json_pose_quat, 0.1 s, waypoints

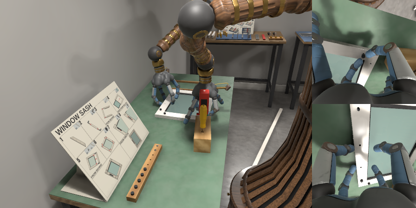R 697 -77 30, -23 3 -97, -60 78 17, 84, tips 0 -52 179, 52 0 179, 0 52 179, -52 0 179. L 476 66 30, -2 1 -100, -80 60 3, 19, tips 0 19 163, 142 0 161, 0 -19 163, -142 0 161. Base. Camera 442 1147 653, 23 -86 -46, -97 -23 -6
{"right": {"position": [0.697, -0.077, 0.030], "rotation": [0.104, 0.326, -0.938, -0.053], "gripper": 0.084, "thumb": [0.000, -0.052, 0.179], "index": [0.052, 0.000, 0.179], "middle": [0.000, 0.052, 0.179], "ring": [-0.052, 0.000, 0.179]}, "left": {"position": [0.476, 0.066, 0.030], "rotation": [0.007, 0.446, -0.895, -0.011], "gripper": 0.019, "thumb": [0.000, 0.019, 0.163], "index": [0.142, 0.000, 0.161], "middle": [0.000, -0.019, 0.163], "ring": [-0.142, 0.000, 0.161]}, "base": [0.000, 0.000, 0.000]}

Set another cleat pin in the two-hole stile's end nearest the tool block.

{"right": {"position": [0.696, -0.075, 0.030], "rotation": [0.101, 0.322, -0.940, -0.049], "gripper": 0.083, "thumb": [0.000, -0.051, 0.179], "index": [0.051, 0.000, 0.179], "middle": [0.000, 0.051, 0.179], "ring": [-0.051, 0.000, 0.179]}, "left": {"position": [0.477, 0.065, 0.041], "rotation": [0.002, 0.446, -0.895, -0.001], "thumb": [0.000, 0.019, 0.162], "index": [0.146, 0.000, 0.158], "ring": [-0.146, 0.000, 0.158]}, "base": [0.000, 0.000, -0.001]}
